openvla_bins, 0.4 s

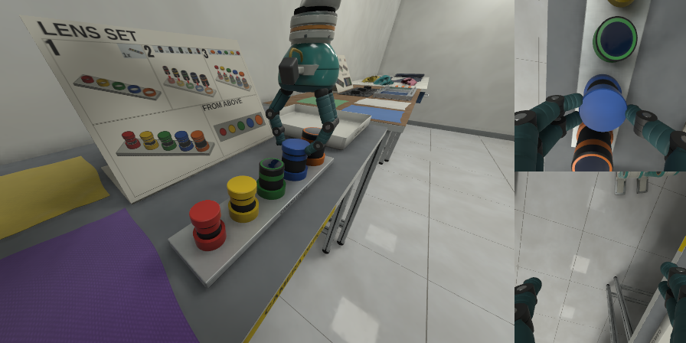R 382 -91 59, 0 84 53, -94 -18 29, 126, tips 0 -75 146, 12 74 147, -12 74 147. L 76 -55 323, 1 85 53, -83 -29 48, 44, tips 0 35 145, 12 -26 145, -12 -26 147. Base. Head 20 32. Camera 209, 0 -85 -53

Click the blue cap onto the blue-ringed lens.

128 128 128 128 128 128 255 128 128 128 128 128 128 128 128 128 128 126 127 128 128 128 60 128 128 128 128 128 128 128 128 128 128 128 128 128 128
